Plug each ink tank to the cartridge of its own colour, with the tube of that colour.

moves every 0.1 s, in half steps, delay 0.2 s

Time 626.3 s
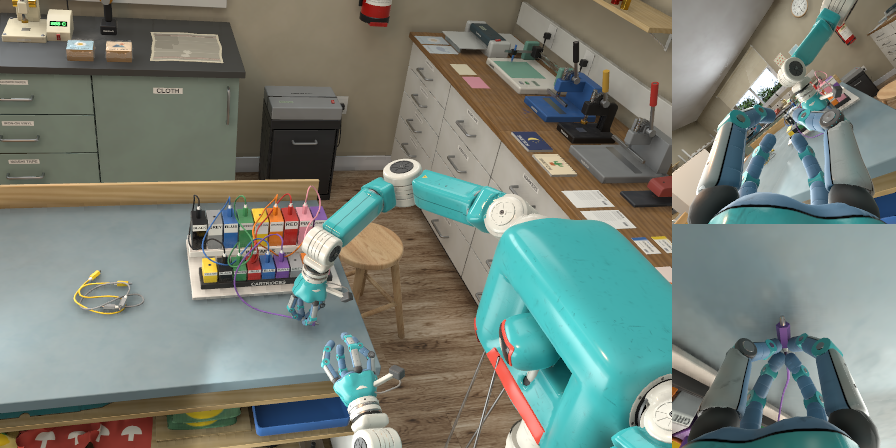C534 R514770548490600500409491460008t500488623i514500623m500509620r493500620e567704601 L532736489469474592595500532031t500522624i522500623m500478623r478500623e586726383

R508390477497550490500t500507496i487500493m500494497r505500497 L486484545
R508390473500560491500t500508496i486500493m500493497r506500497e473460481 L475476574
R506390474503562494500t500509495i484500492m500493496r507500496 L468470594
R502394483514560501500i483500491m500492495r508500495 L468468598
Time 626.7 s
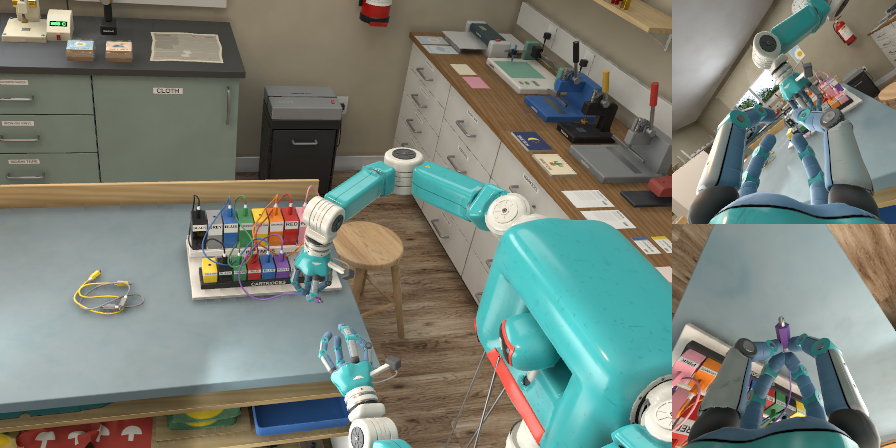C534 R515744542496600501400496499005t500489622i514500623m500507620r494500619e563696599 L528732501469474592595500532031t500522624i522500623m500478623r478500623e583725392

R498398492524558509500e464440465 L472472589
R498414492527550515500e471426466 L479478565
R500434488524540514500e477434467 L487484542
R506468478514522508500e481460471 L494492522
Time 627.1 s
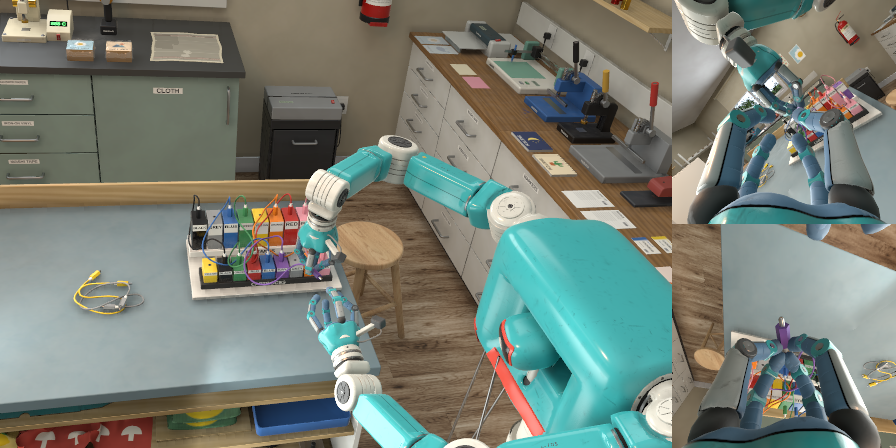C534 R515726541494598517407488534005t500489622i514500623m500507619r495500619e557683593 L522728517469474592595500532031t500522624i522500623m500478623r478500623e579721411

R509494474e488476479 L499496507
R508502482
hold
hold
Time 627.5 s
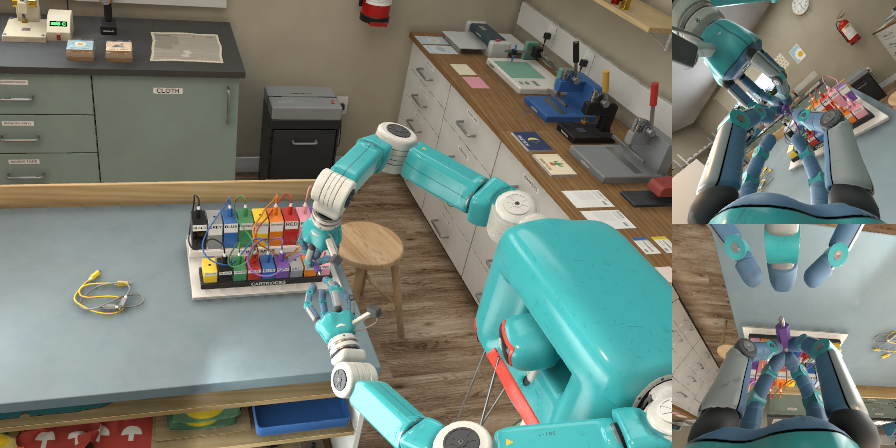C534 R516722536492597524411482542005t500489622i514500623m500507619r495500619e554677588 L521727519469474592595500532031t500522624i522500623m500478623r478500623e579720414

hold
hold
R502498499501500502500
hold
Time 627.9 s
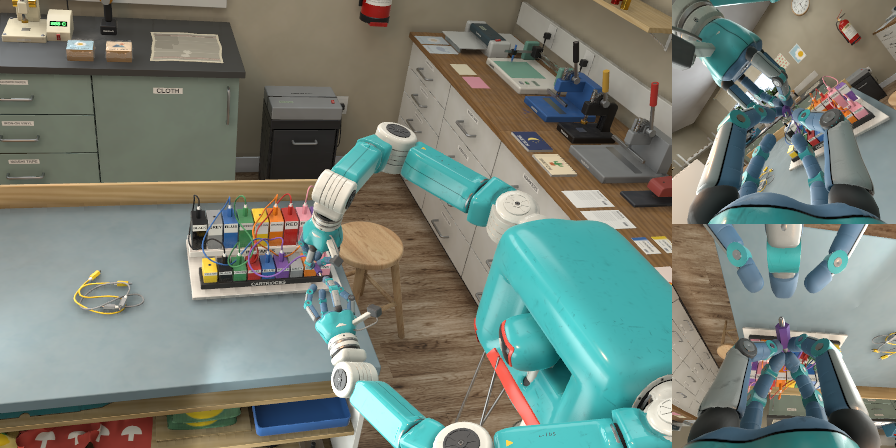C534 R516722536492597524411482542005t500489622i514500623m500507619r495500619e554677588 L521727519469474591595500532031t500522624i522500623m500478623r478500623e579720414

L500500500
hold
hold
L503496501
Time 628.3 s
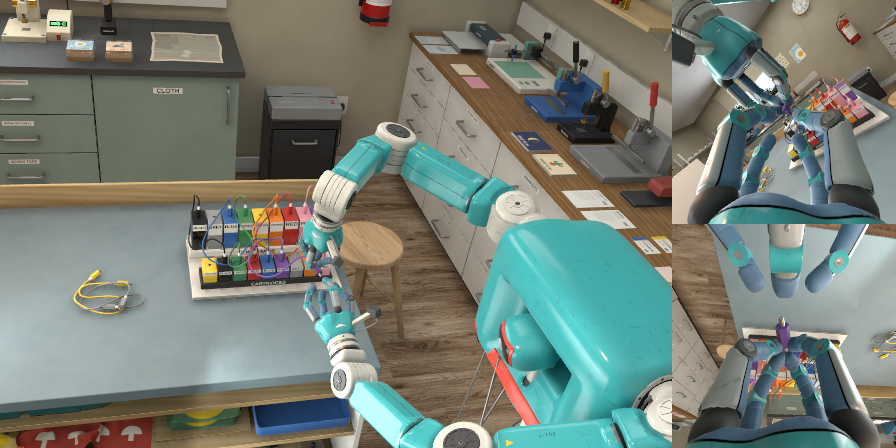C534 R516722536492597524411482541005t500489622i514500623m500507619r495500619e554677588 L521727519469474591595500532031t500522624i522500623m500478623r478500623e579720415

hold
R507498489509506504500e489494485 L503496501
R518498467526518513500e470480451 L503496501501500502500
R522498453528520516500e465470435 L504496500
R518502455517510509500e476472445
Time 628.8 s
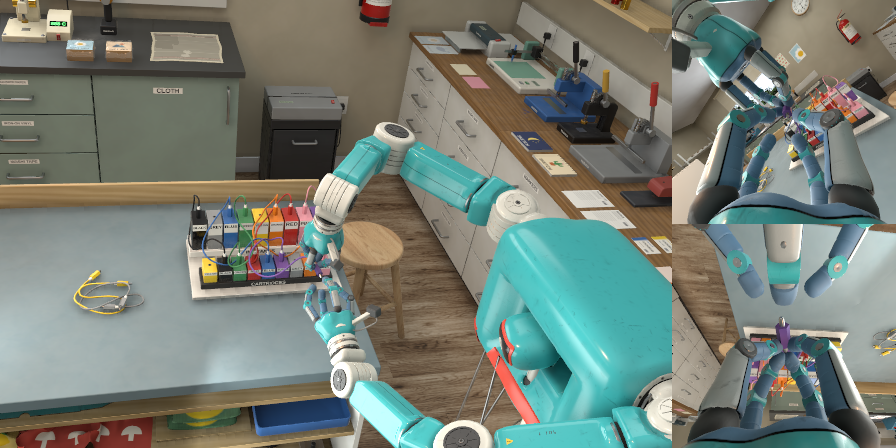C534 R518722532488593536416472546005t500489622i514500623m500507619r495500619e551675583 L521727520469474591595500532031t500522624i522500623m500478623r478500623e579719415

R514504469e487478466
R509504483e495486482
R507500492497500499500e499492494 Lt500494500i495500500m500505500r505500500
hold
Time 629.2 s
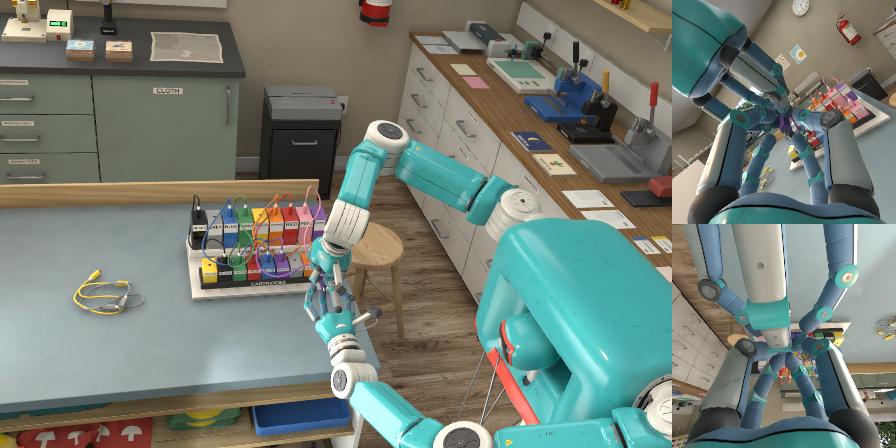C534 R520724526487591540418468547005t500489622i514500623m500507619r495500619e547670575 L521727520469474591595500532031t500522624i522500623m500478623r478500623e579720415

R502498499 Lt500494500i494500500m500505500r505500500
Lt500494500i494500500m500505500r505500500
Lt500494500i494500500m500506500r505500500
Lt500494500i494500500m500506500r505500500
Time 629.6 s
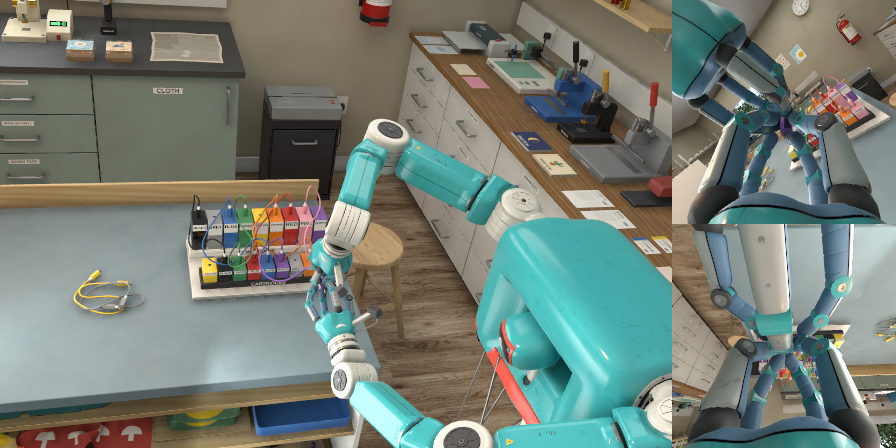C534 R520724526488591540418468547005t500489622i513500623m500507619r495500619e547670575 L521727519469474591595500532019t500514624i515500624m500482624r484500623e579720415

Lt500499499i494500499m500507499r506500500
Li494500500m500508499r501500500
Li494500499m500509498
Li499500499m500507499r500500499
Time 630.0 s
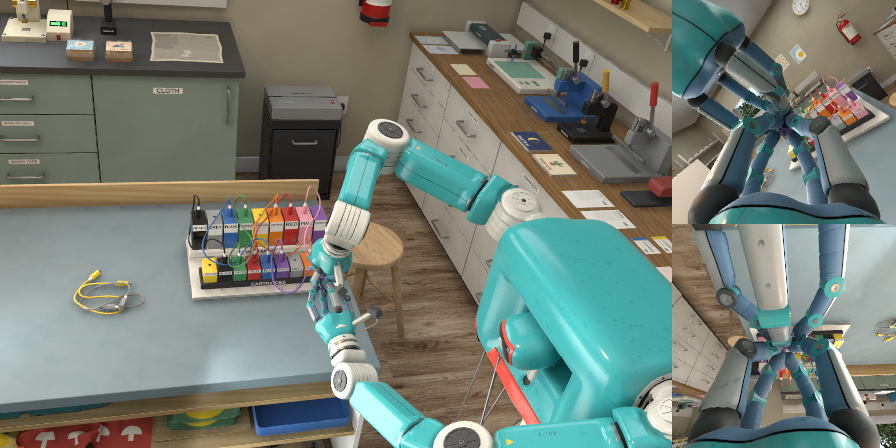C534 R520724526488591539418468547005t500489622i513500623m500507619r495500619e547670575 L522727519469474591595500532011t500513623i510500624m500488624r486500624e579720415

Lt500496498i495500496m500505497r509500496
Lt500492496i489500494m500510494r516500493
Lt500488494i483500490m500515490r521500489
Lm500516490
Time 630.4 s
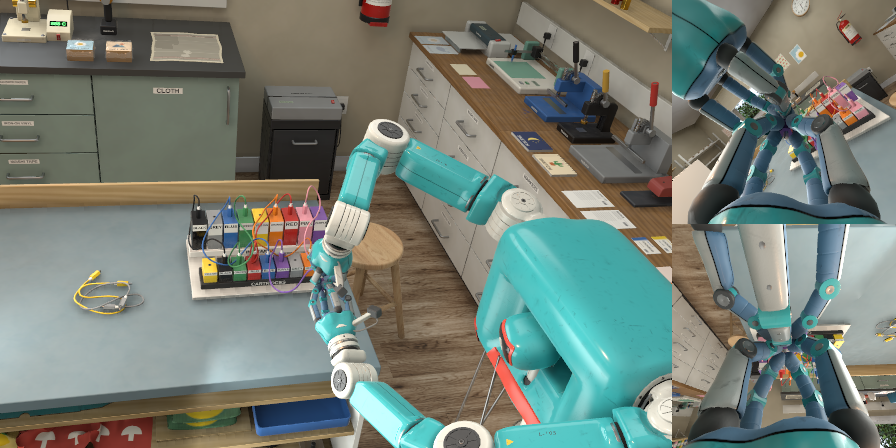C534 R520724526488591539417469547005t500489622i513500623m500507619r495500619e547670575 L521727519469474591595500532009t500512623i508500623m500490623r487500624e579720415

Rt500508496i486500492m500494497r505500497
Rt500501498i494500496m500502500r497500500
Rt500494500i503500499m500510503r489500503 Lt500492496i487500493m499513493r517500491
Rt500492501i506500500m500512503r486500504 Lt500493496i490501494m499510494r515501492
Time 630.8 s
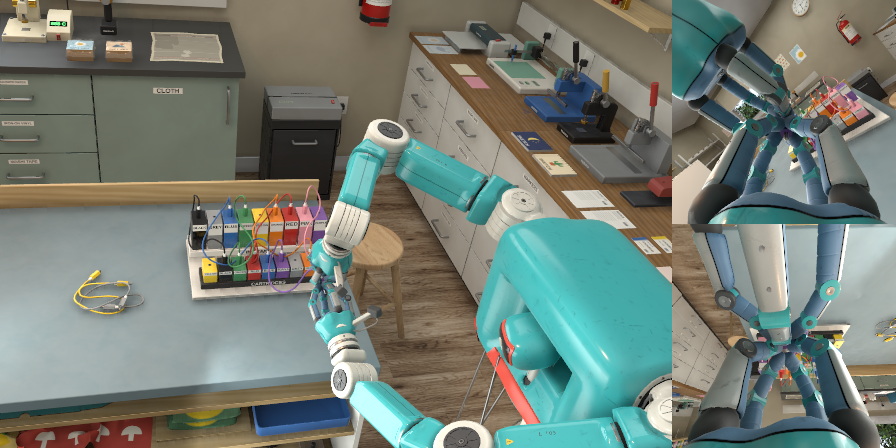C534 R520724526488591539417468547006t500489622i514500623m500508620r494500619e547670575 L522727519469474591595500532007t500511622i507500623m500490623r487500624e579720415

Rt500491502i507500501m500510503 Lm499510494
Rt500492502 Lm499511494
R501498502492500498500t500489502i506500501m500506501r494500501e507494512 Li489501494m499512494r517501491
R499498507475498493500t500490501i504500500 Li488501493m499513493r518501490
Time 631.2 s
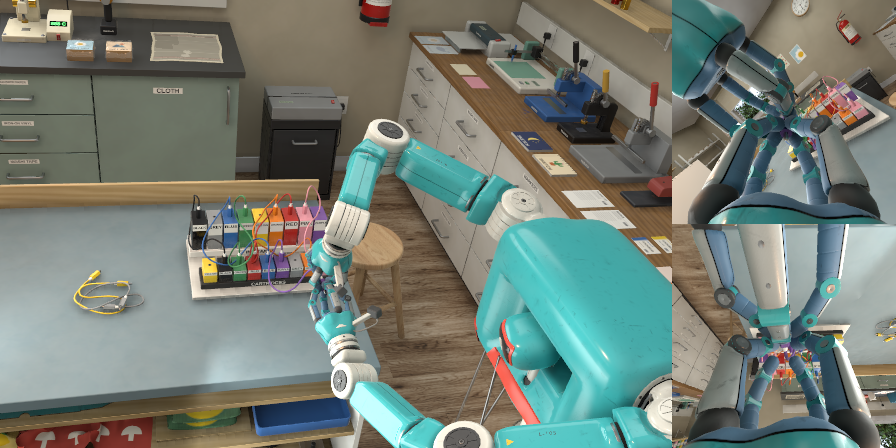C534 R520724526488591539417469547024t500482622i520500623m500519623r481500623e547670575 L522727519469474591595500532007t500511622i507500623m500490623r487500624e579720415

R500498512454494487500t500491501 Lt500492496i487501493m498514492
R498500517436490481500t500494501i501500500 Lt500491495i486501492m498515491r519501489
R496498521427490477500 Li486501492m498515491r519501489
R493498520423492474500t500501500e562518577 Lt500492496i488501494m498512493r517501491
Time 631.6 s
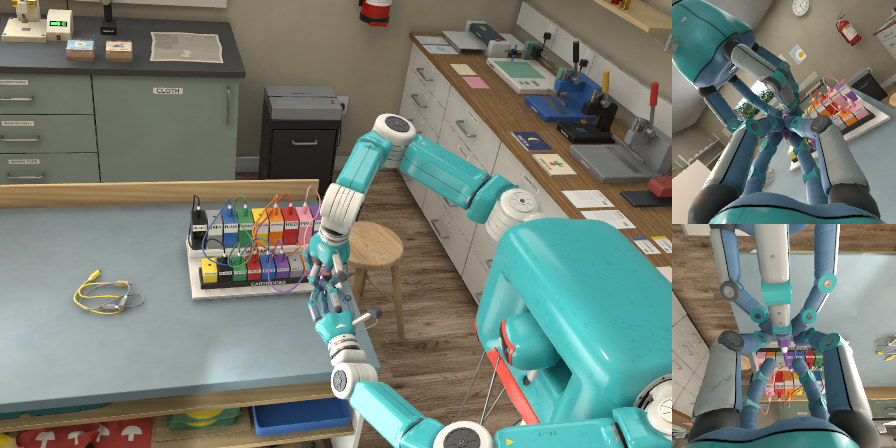C534 R520724527496600509413492549038t500472623i523500623m500523623r477500623e555671588 L522727519469474591595500532007t500511622i507500623m500490623r487500624e579720415

R494500517423492474500t500505500 Lt500494497i490501495m498510494r515501492
R495502512423494474500 Li490501495m498511494r516501492
R498504508423496474500 Li490501494m498511494
R499506503423498474500 Li490501494m498511494r517501491
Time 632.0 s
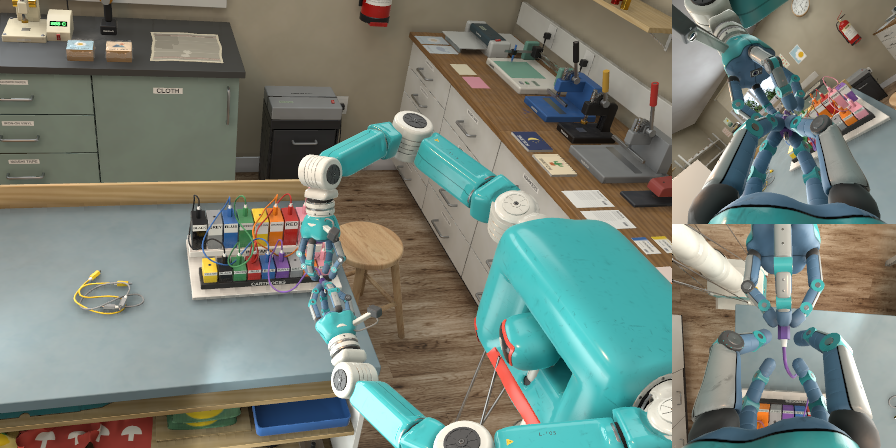C534 R519725530518583447415540534034t500476624i524500623m500523623r477500623e566676601 L522727519469474591595500532008t500511623i508500623m500490623r487500624e579720415

R502506496426498475500 Lt499493497i490501495m498511495r517501491
R505506493427500477500e506582506 Li490501495m498510494r517501491
R505506488441500481500e507588501 Li490501495m497511494r517501491
R509508483460500486500e504574495 Lt499493496i490501494m497511494r517501490
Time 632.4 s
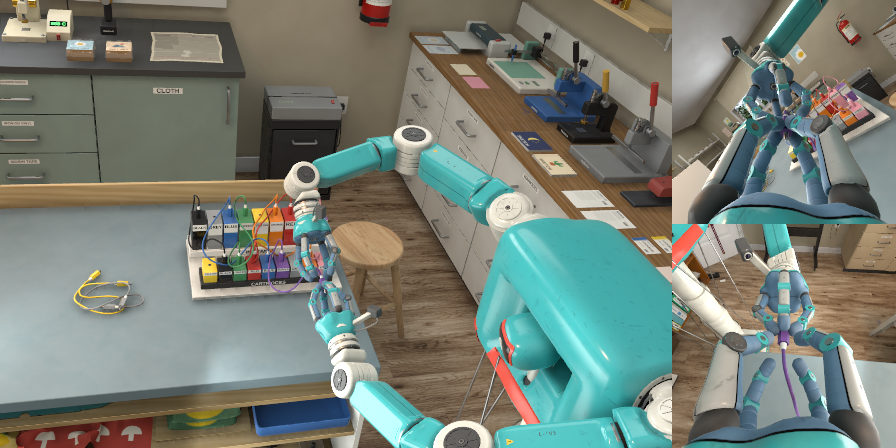C534 R519726528529540413424565504034t500476624i524500623m500523623r477500623e569690605 L521727519469474591595500532008t500511623i508500623m500490623r487500624e579720415

R509504483477500492500t500506500i495500500m500495500r505500500e502546495 Lt499493496i490501494m497510494r518501490
R506500490 Lt499493496i490501495m497510494r517501491
Rt500507500i494500500m500495500r505500500 Lt499493496i491501495m497510494r516501491
Rt500506500i494500500m500495500r506500500 Lt499493496i491501495m497510494r516501491
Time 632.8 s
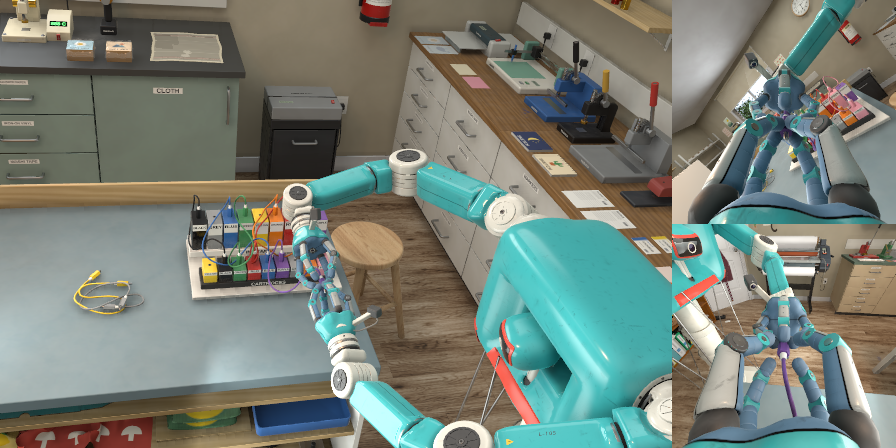C534 R520726525531525408427568494027t500480624i521500623m500520623r480500623e569701604 L522727519469474591595500532008t500511623i508500623m500490623r487500624e579720415

Rt500506500i494500500m500495500r506500500 Lt499493496i491501495m497510494r517501491
Rt500506500i494500500m500494500r506500500 Li491501495m497510494r517501491
Rt500506500i494500500m500494500r506500500 Li491501495m497510494r516501491
Rt500507499i494500499m500494499r506500499 Li491501495m497510494r516501491
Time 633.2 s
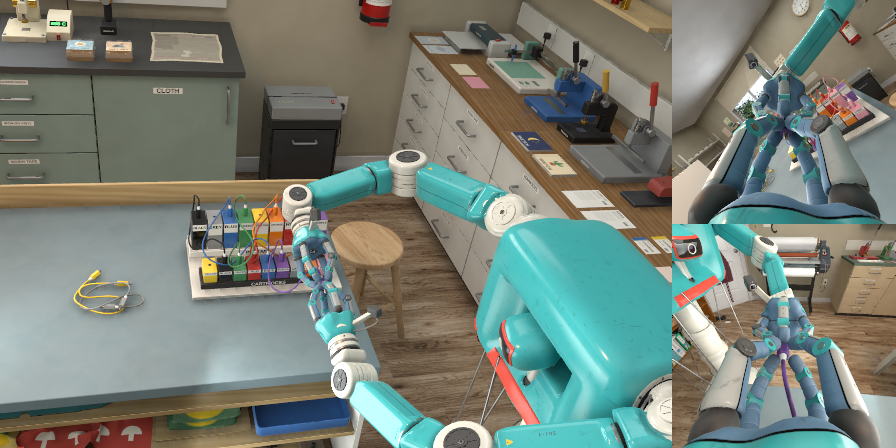C534 R520726525531525408427568495013t500488624i513500624m500514624r486500624e569701604 L522727519469474591595500532008t500511623i508500623m500490623r487500624e579720415

Rt500501499i494500499m500494499r501500499 Lt499493496i491501495m497511495r517501491
Rt500505497i495500497m500495497r506500497 Lt499492496i490501495m497511495r517501491
Rt500509495i489500494m500489494r512500494 Lt499492496i490501495m497511494r517501490
Rt500511494i488500493m500488493r515500492 Lt499492496i490501495m497512494r518501490
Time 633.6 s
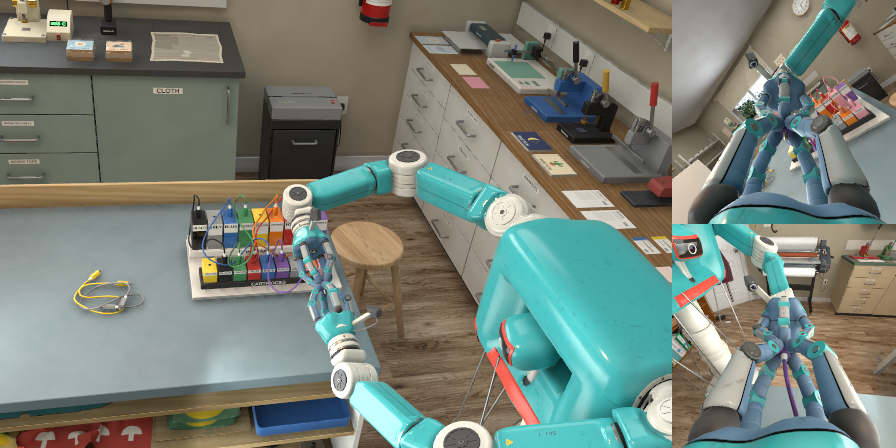C534 R520726525531526408427568495009t500489624i511500624m500512624r487500624e569701604 L521727519469474591595500532008t500511622i508500623m500490623r487500624e579720415

Rr514500493 Lt499492496i489501494m497512493r518501490
Rt500510495 Lt499492496i489501494m497512493r518501490
Lt499491496i489501494m497512493r519501490
Lt499491495i489501494m496512493r519501489
Lt499491495i488501494m496513493r519501489
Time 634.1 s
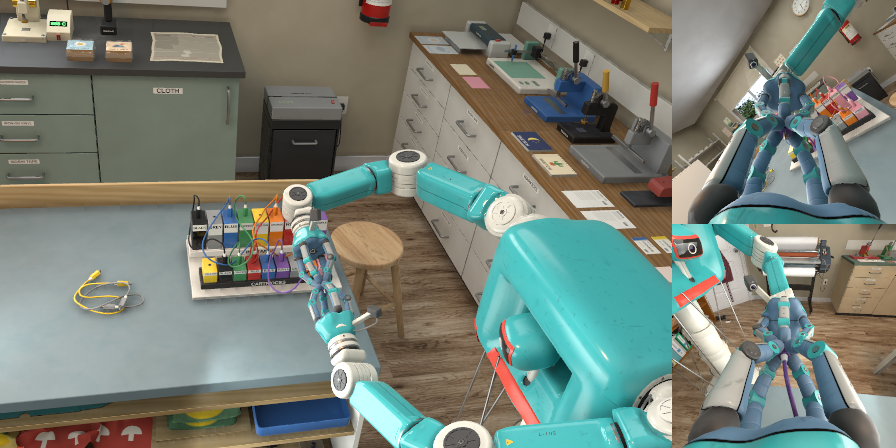C534 R520726525531526408427568495008t500490624i510500623m500511623r489500623e569701604 L521727519469474591595500532007t500510623i508500623m500490623r487500624e579720415

Rt500516490i479500486m500479486r522500486 Lt500495498i494501497m498507497r510501495
R503498498t500525482i469500474m500468474r533500473 Lt500501500i501500500m500501500r501500500
R499492510t500528478i465500468m500464468r537500467e504516500 Lt500502500i502500500m500499500r499500500
R492482530i465500469e504522500 Lt500503500i503500500m500497500r498500500
R486474561505500502500t500528477i464500466m500462465r538500465e509514504 Lt500503499i503500499m500497499r497500499
R484470590514500504500t500526480i466500469m500464468r536500468e511504507 Lt500508500i510500500m500492500r493500500
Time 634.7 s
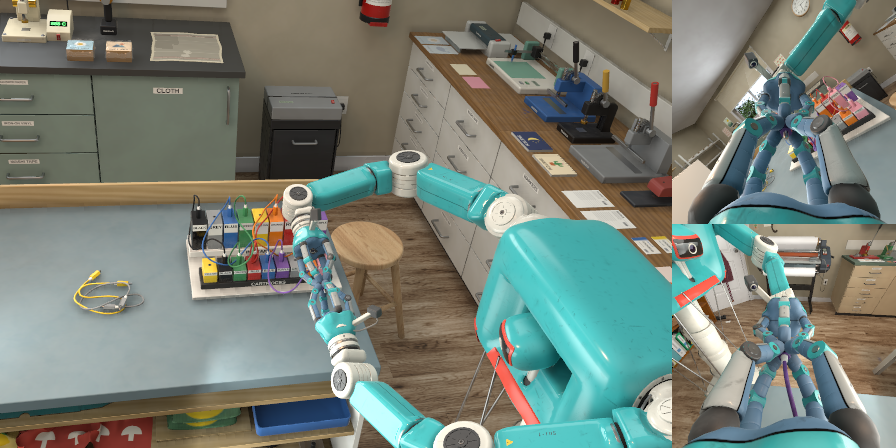C534 R519725528531526408427568495006t500492623i509500622m500511623r490500623e570703604 L522727520469474591595500532012t500513623i510500623m500488624r485500624e579720415

R489476610525500507500e512480514 L505500488t500508500i511500500m500491500r493500499
R498488618538500511500 L513508470
R504494620545502514500t500529476i463500464m500461462r539500462 L522514442
R506498621547502515500t500531472i460500457m500458455r541500456 L532522411
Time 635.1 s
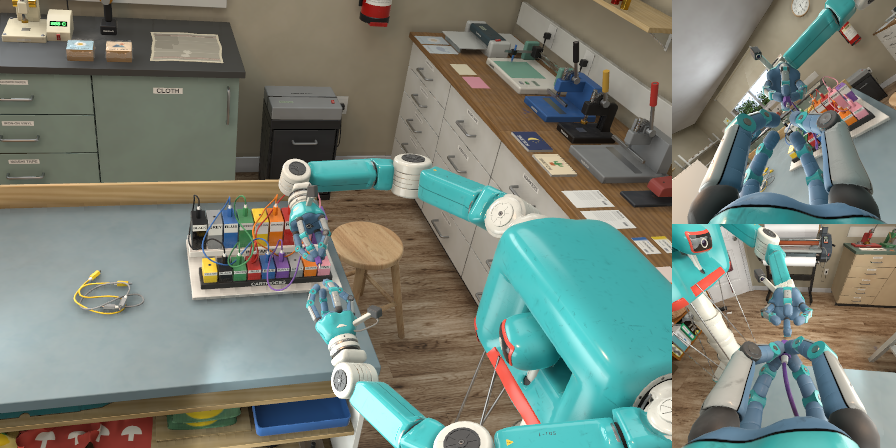C534 R516721551529543415424565507005t500492623i509500622m500511623r490500623e573699607 L523728517469474591595500532028t500521623i519500623m500480623r479500623e579721411

R506498621547502515500t500531473i461500458m500459456r541500457e523440519 L535526400501500497500
R505498619546502513500i461500458m500458455r541500456e521442513 L535526404i501500500
R505500619546504513500t500532469i459500452m500456448r542500450 L531518425
R504500620547504515500t500530473i461500458m500458454r541500456 L520512447
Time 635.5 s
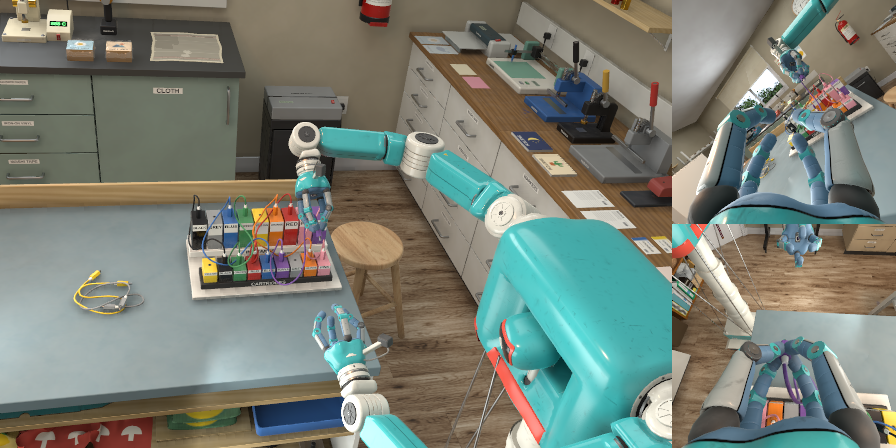C534 R517722574522570432419552527005t500493622i509500622m500512623r490500623e579686611 L528733499468474591595499533030t500522623i521500623m500478623r478500623e584725390

R505502622547504515500t500531471i460500455m500457452r542500453 L513506470
R505506619546504515500t500532469i459500452m500456450r542500450 L506502487
R504516617545502514500
R502528614542502513500
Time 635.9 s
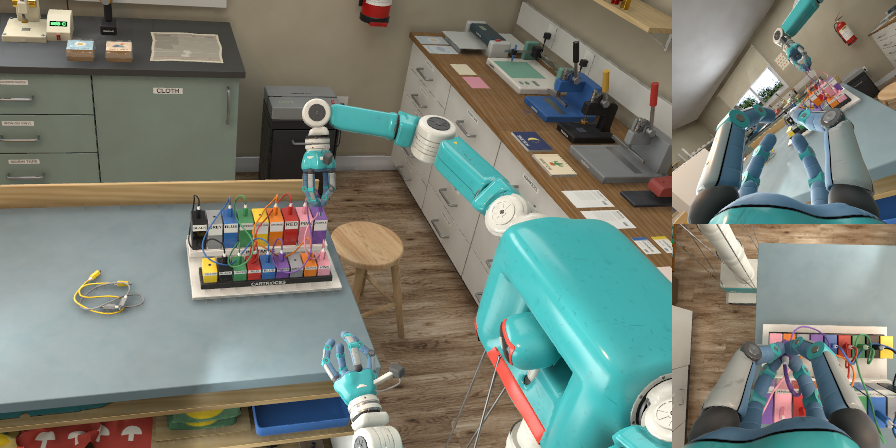C534 R518724604510592463415528546005t500494622i508500622m500512623r490500622e584679613 L532736489469474591595499532030t500522623i522500623m500478623r478500623e586726383

R500540606538502511500
R500548592533500509500
R499544572526500509500
R501530550519500505500t500530472i461500456m500457454r541500454
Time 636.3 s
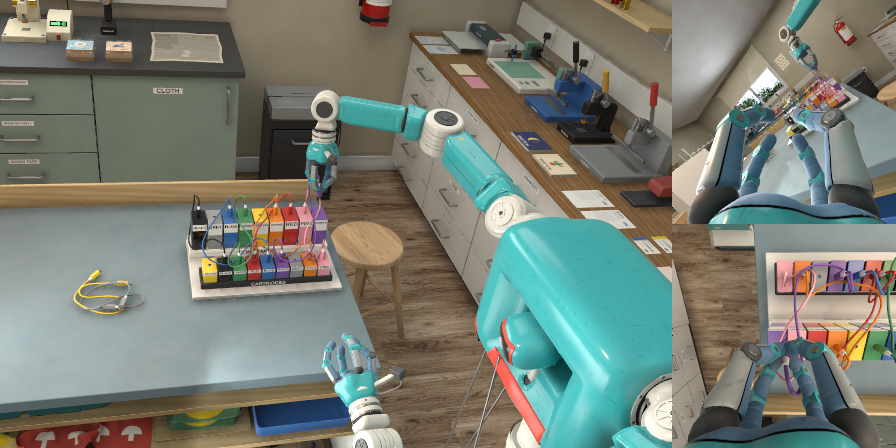C534 R518731626503599488415509551005t500494622i508500622m500512623r490500622e587678614 L532736489469474591595499532030t500522623i522500623m500478623r478500623e586726383

R502516531511500503500t500526478i464500466m500461464r537500464
Rt500524481i467500470m500463468r535500469
Rr535500468
hold
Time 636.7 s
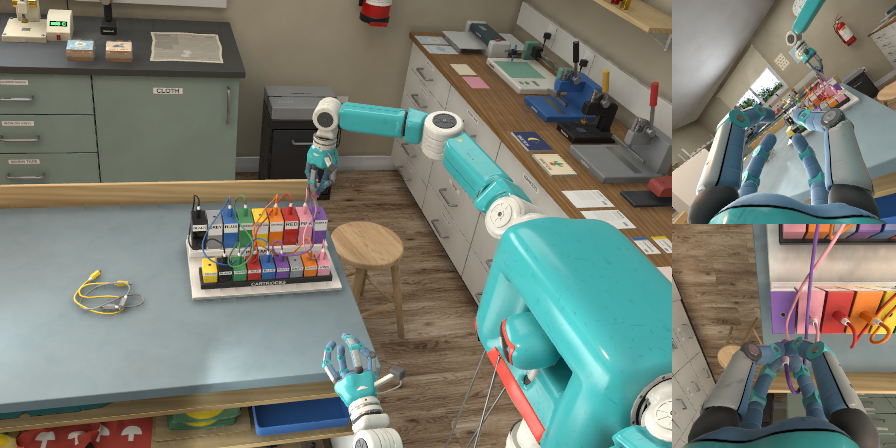C534 R517738636500600500414500552005t500494622i508500622m500512623r490500623e587679615 L532736489469474591595499532030t500522623i522500623m500478623r478500623e586726383

R500496500
hold
hold
hold
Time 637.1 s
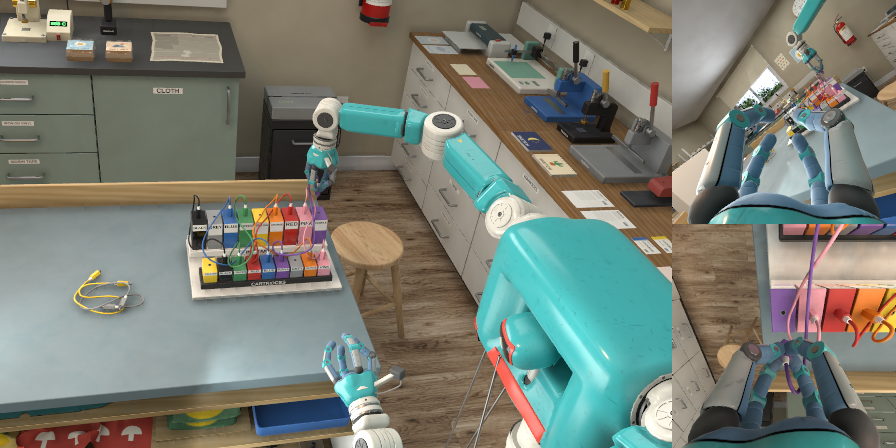C534 R517738636500600499414500552005t500494622i508500622m500512623r490500623e587679615 L532736489469474591595499532030t500522623i522500623m500478623r478500623e586726383

R508500486504500502500
R516502472506500506500
R521510468507500508500
R517520470504500507500
R509526479
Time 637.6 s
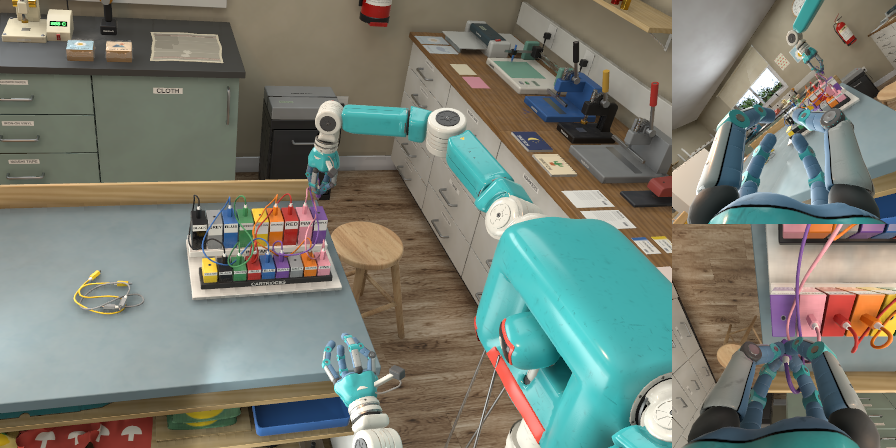C534 R520739631496600503414495552005t500494622i508500622m500512623r490500623e592674616 L532736489469474591595499532030t500522623i522500623m500478623r478500623e586726383

R499526489
R496520498
R499510503
R500504504
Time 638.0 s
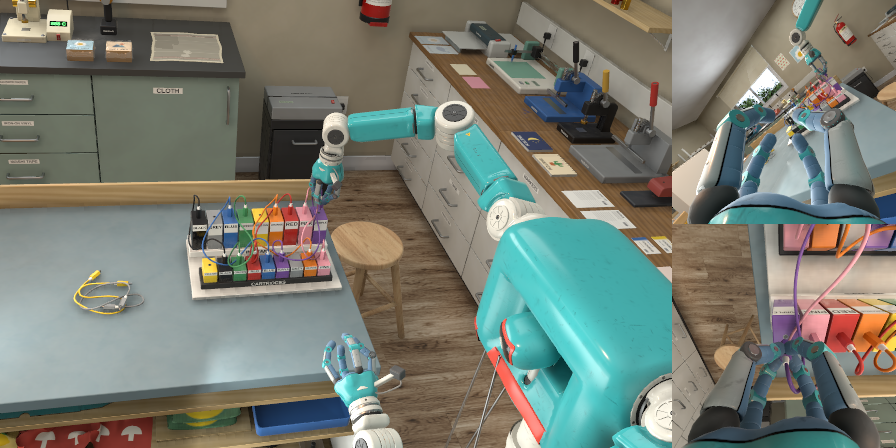C534 R520744628495600504414494551005t500494622i508500622m500512623r490500623e593674616 L532736489469474591595499532030t500522623i522500623m500478623r478500623e586726383

R500506504
R499510503
R501512502
R503510501501500497500t500527476i463500463m500460461r538500462
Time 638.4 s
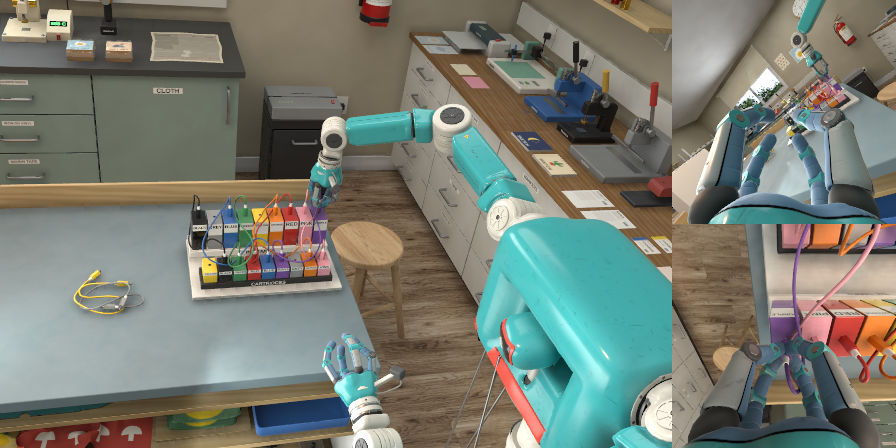C534 R520746629495600504415494551005t500494622i508500622m500512623r490500623e592675616 L532736489469474591595499532030t500522623i522500623m500478623r478500623e586726383

R503510501t500530473i461500458m500458455r541500456
R503508501499500498500t500532469i459500452m500456449r542500450
R503508501
hold
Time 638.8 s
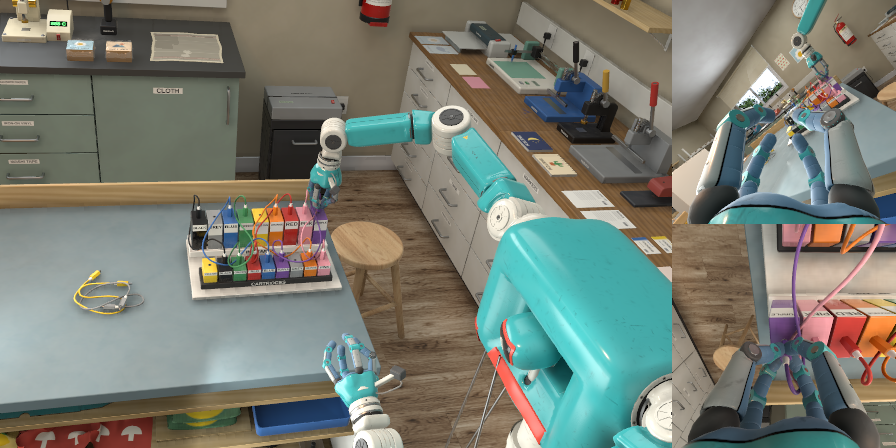C534 R520747629495600504414494551005t500494622i508500622m500512623r490500622e592676616 L532736489469474591595499532030t500522623i522500623m500478623r478500623e586726383

R503516501
R503524501498500497500
R505530502
R505536502499500494500
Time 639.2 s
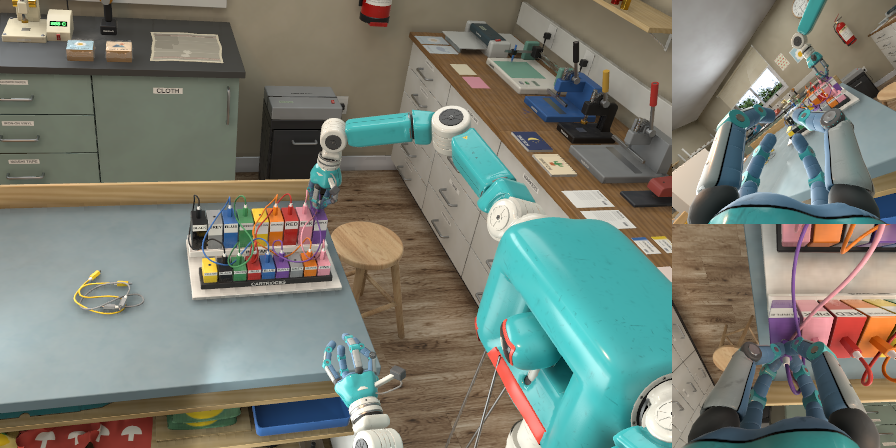C534 R520747629495600504415494552005t500494621i508500622m500512623r491500622e592676616 L532736488469474591595499532030t500522623i522500623m500478623r478500623e586726383

hold
R504528502
hold
hold
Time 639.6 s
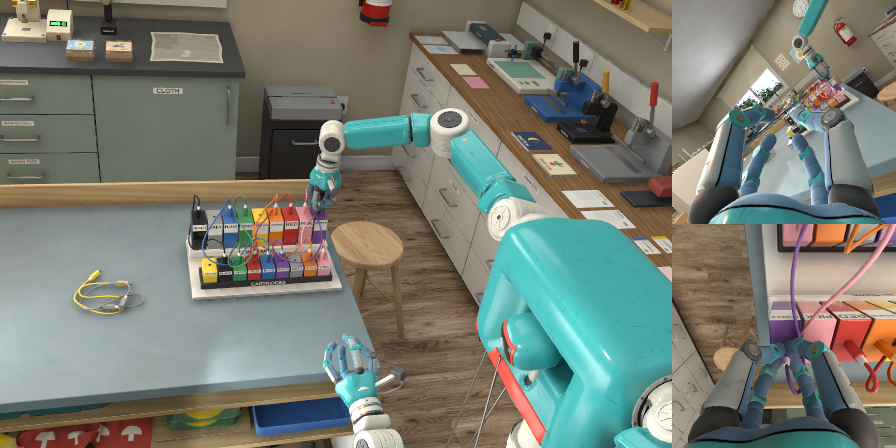C534 R520748629496600504415495552005t500494621i508500621m500512623r491500622e591678616 L533736488469474591595499532030t500522623i522500623m500478623r478500623e586726383

R504520502499500498500
R503512501
R501504502499500498500
R500496500500500500500
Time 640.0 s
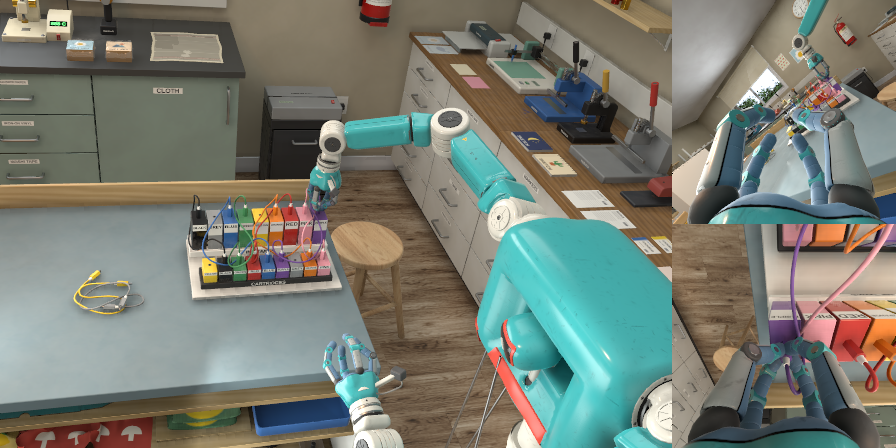C534 R520748629496600504415494552005t500494621i508500622m500512623r491500622e592677616 L532736488469474591595499532030t500522623i522500623m500478623r478500623e586726383

R500494500
Rt500530472i461500456m500457453r541500455
Ri460500455m500457452r541500454
Rt500531470i460500452m500456449r542500451
Ri460500453m500456450
R500496500t500524480i466500468m500462465r535500467
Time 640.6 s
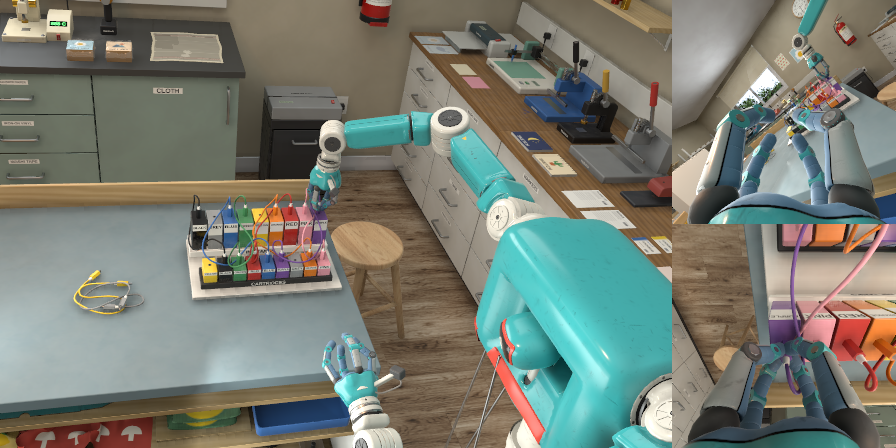C534 R520748629496600504415494552005t500494621i508500622m500512623r490500622e592676616 L532736489469474591595499532030t500522623i522500623m500478623r478500623e586726383

R500498500t500507494i485500490m500481488r516500489
Rt500489501i508500501m500504499r493500500
Rt500486502i512500502m500507500r490500501
Rt500486502i512500501m500508500r490500501
Rt500493501m500507500
Rt500499500i502500500m500506500r498500500
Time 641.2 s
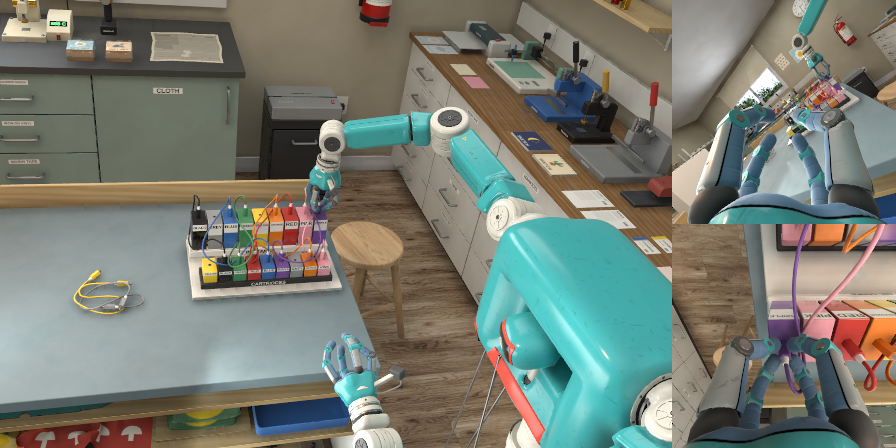C534 R519748629496600504415494552025t500480623i519500623m500518623r481500623e592677616 L532736489469474591595499532030t500522623i522500623m500478623r478500623e586726383

R503496501t500497500i504500500m500509500r496500500
R503480501t500495500i505500500m500511500r494500500
R501460502502500499500m500510500r495500500
R500434500504500500500
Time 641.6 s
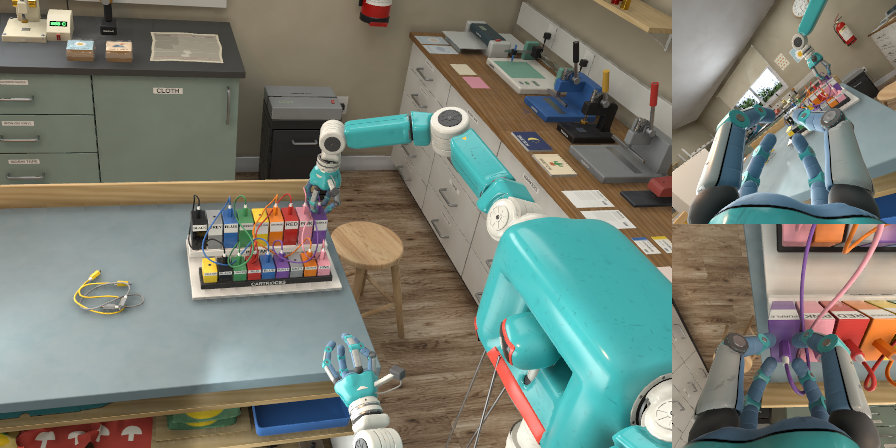C534 R520747629496600504415494552035t500477623i523500623m500525622r477500623e592676616 L532736489469474591595499532030t500522623i522500623m500478623r478500623e586726383

R502416499507500501500m500505501
R502414499511500499500m500503501
R502426499511500499500m500497501
R502444499509500500500m500495500
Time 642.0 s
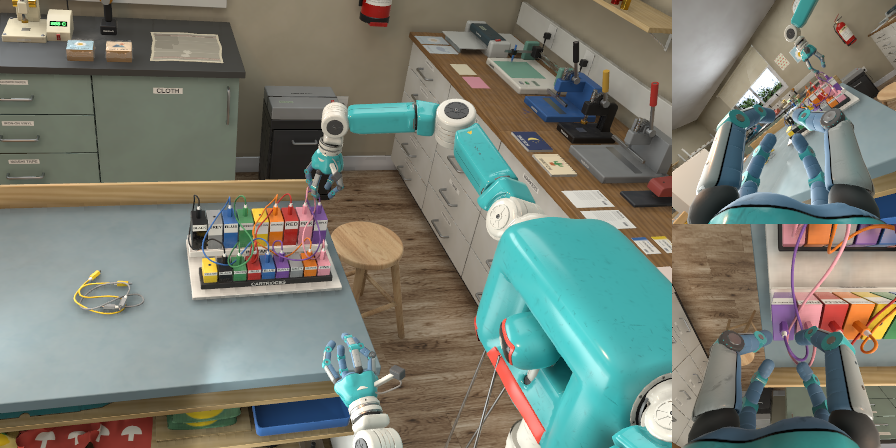C534 R520731629496599509414492551044t500474623i525500623m500532623r475500623e593670615 L532736489469474591595499532030t500522623i522500623m500478623r478500623e586726383

R502462499507500501500m500495500
R502480499
hold
R501498502
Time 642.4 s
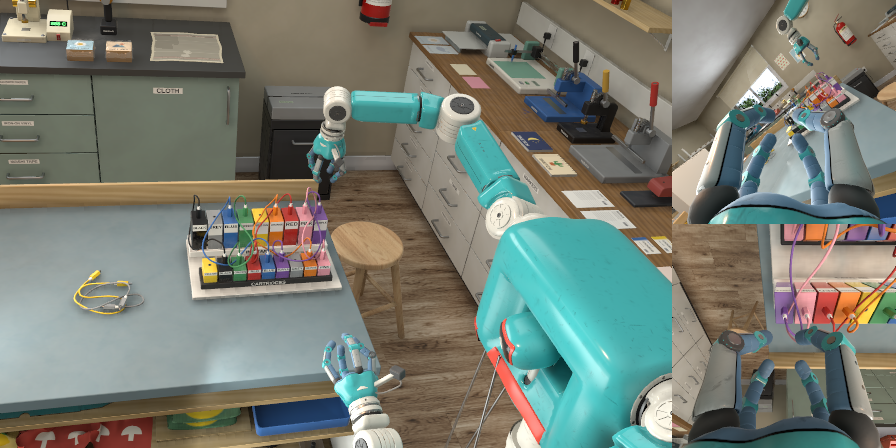C534 R520722629496599515414489551039t500474623i525500623m500527623r475500623e594667615 L532736489469474591595499532030t500522623i522500623m500478623r478500623e586726383

hold
hold
B504500500
B512500500
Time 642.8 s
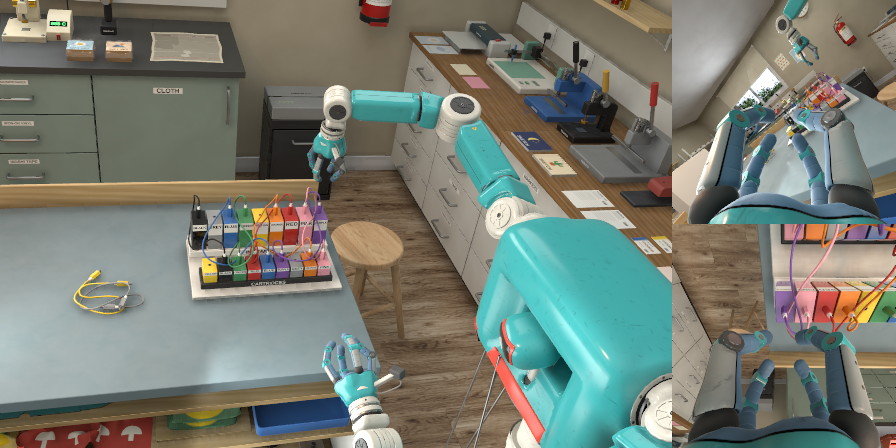C534 R520722629496599514414489551039t500474623i525500623m500526623r475500623e594667615 L532736489469474591595499532030t500522623i522500623m500478623r478500623e586726383

B521500500
B530500500
B539500500
B546500500
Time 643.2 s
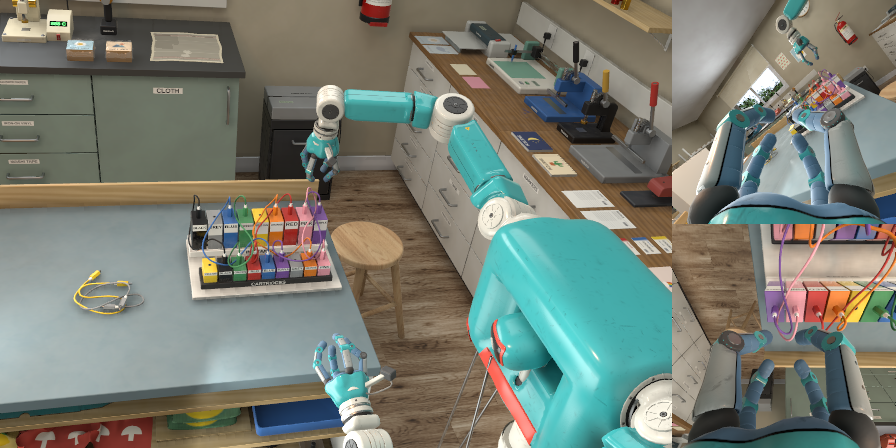C534 R511722627496599514415489551039t500474623i525500623m500526623r475500623e586667613 L524736487469474591595499532030t500522623i522500623m500478623r478500623e578726381

B552500500
B558500500
B562500500
B567500501
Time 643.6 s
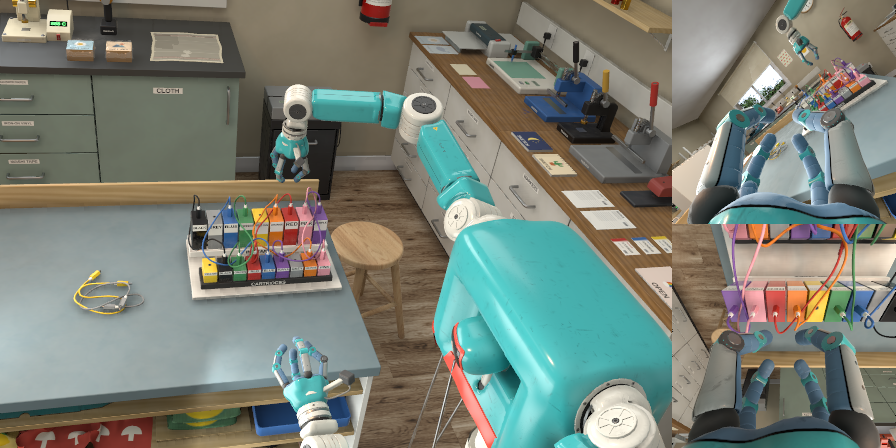C534 R486722621496599514415489551039t500474623i525500623m500526623r475500623e564667608 L499736481469474591595499532030t500522623i522500623m500478623r478500623e556726376

B569500501
B569500501
B568500501
B568500501
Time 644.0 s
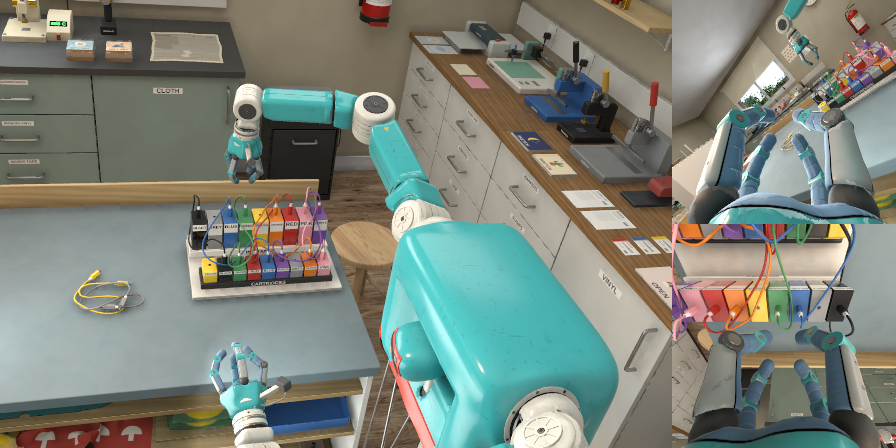C534 R460723615496599514415489551039t500474623i525500623m500526623r475500623e535667601 L473736474469474591595499532030t500522623i522500623m500478623r478500623e527726369

B565500501
B561500501
B556500501
B549500501
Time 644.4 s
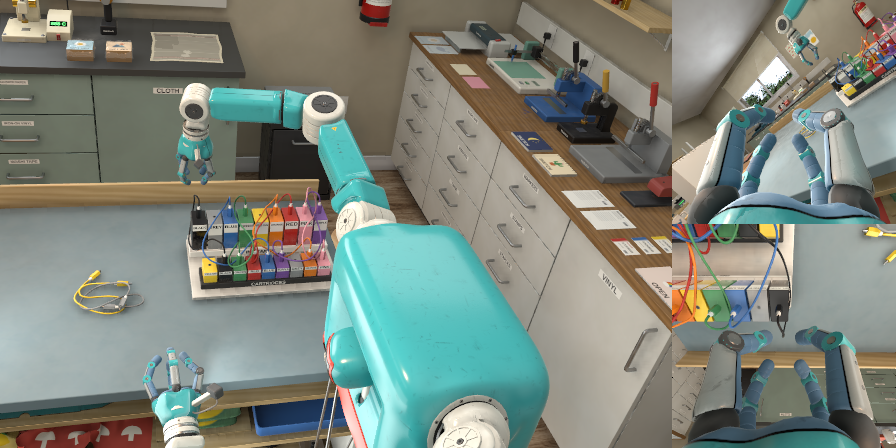C534 R430723607496599515415489551039t500474623i525500623m500526623r475500623e508667594 L442736467469474591595499532030t500522623i522500623m500478623r478500623e499726362

B542500501
B535500501
B527500501
B517500501
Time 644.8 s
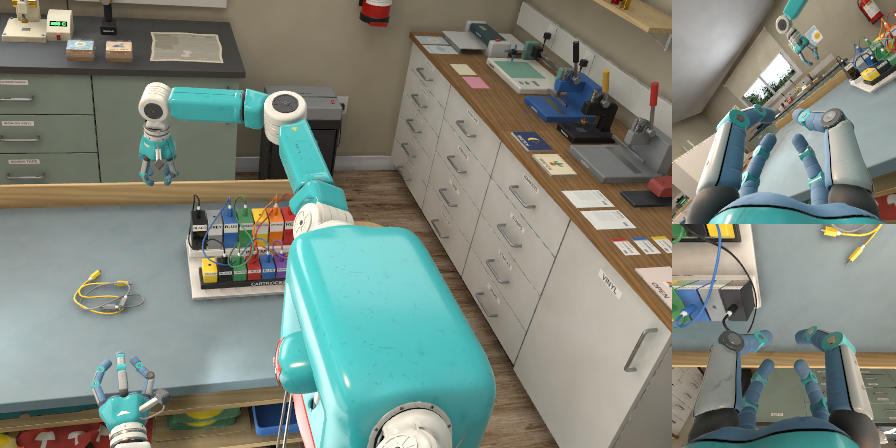C534 R413723603496599515415489551039t500474623i525500623m500526623r475500623e489667589 L425736463469474591595499532030t500522623i522500623m500478623r478500623e481726357

B508500501
hold
hold
hold
